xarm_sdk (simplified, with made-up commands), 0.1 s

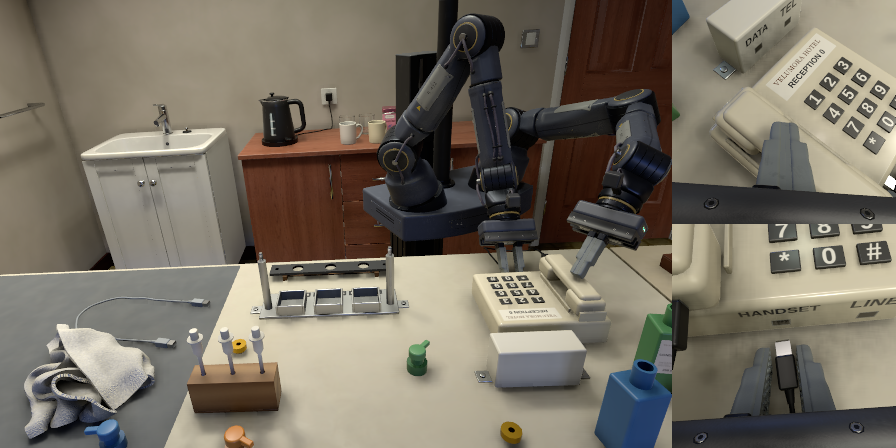R 474 -166 816, 59 -26 -76, -40 -92 0, 19. L 616 -159 905, 15 -69 -71, -98 -21 -1, 0. Base. Camera 1079 -796 1333, -85 33 -42, 38 92 -6
right.set_servo_cartesian([473.8, -166.3, 816.3, 179.9, -40.2, -23.6])
right.set_gripper_position(146)
left.set_servo_cartesian([615.9, -159.4, 905.2, -179.2, -44.6, -78.6])
left.set_gripper_position(0)
base.move(0.0, 0.0, 0.0)

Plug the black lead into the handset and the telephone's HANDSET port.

right.set_servo_cartesian([469.9, -164.5, 816.7, 179.9, -40.2, -23.6])
left.set_servo_cartesian([612.1, -156.4, 885.7, -180.4, -42.0, -78.3])
base.move(0.2, 0.0, 0.0)
